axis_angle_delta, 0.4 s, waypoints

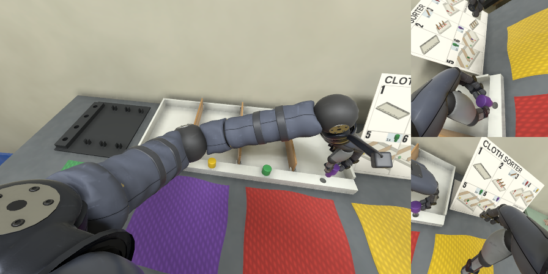R 527 -246 189, 0 0 -100, 100 0 0, 96, tips 15 -12 123, 21 106 124, 4 106 125, -13 107 122, -28 104 102. L 557 -92 93, -1 0 -100, -77 64 0, 20, tips 16 -28 125, 23 -63 125, 7 -62 125, -10 -42 58, -21 -41 53. Base. Head 32 46. Camera 119 42 520, 59 37 -72, 53 -85 0

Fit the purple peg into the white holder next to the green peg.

left position: 0.0 0.0 -2.3; rotation: -0.75 -0.37 0.56 0.2; gripper: 0.4; thumb: 0.1 -1.2 -0.3; index: -0.1 0.7 -0.2; middle: -0.1 0.5 -0.2; ring: 0.0 0.0 0.0; little: 0.0 0.0 0.0
head: -0.1 0.0
